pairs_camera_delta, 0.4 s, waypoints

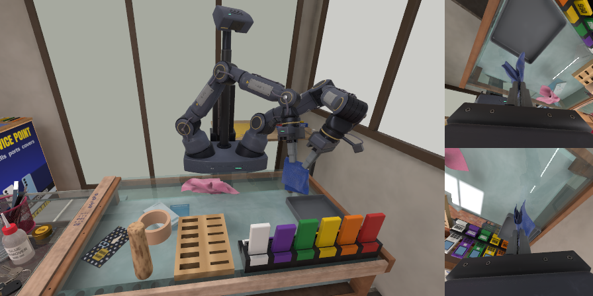R 263 42 764, 7 100 4, 77 -8 63, 3. L 298 59 723, -35 78 52, -77 8 -64, 4. Base. Camera 1405, 2 -92 -40

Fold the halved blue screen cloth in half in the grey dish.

R: position x=+5 y=+7 z=-20 rotation rx=-2.9 ry=-12.4 rz=-1.6 grip=+1 | L: position x=+15 y=+4 z=-12 rotation rx=-2.9 ry=-12.0 rz=-2.0 grip=+1 | base forward=+0 left=+0 turn_left=+0.0
